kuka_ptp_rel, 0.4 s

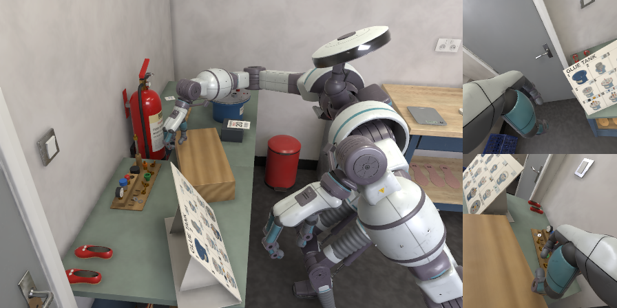R joints 93 57 -61 109 82 -61 -2, 725 -194 141, -1 5 -100, 66 75 4, 15, tips 24 34 133, 26 83 136, 9 54 93. L joints 6 68 73 127 79 -108 25, 417 593 383, 0 0 -100, -97 -26 0, 40, tips 21 -27 153, 30 -88 155, 6 -88 154. Torso joints 402. Base. Camera 605 1150 1006, -7 -83 -56, -100 7 3

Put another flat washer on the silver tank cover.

R: PTP_REL {A1 1.41, A2 -11.17, A3 -1.84, A4 -8.83, A5 -3.82, A6 -0.45, A7 -0.81}
L: GRIP(40.6)
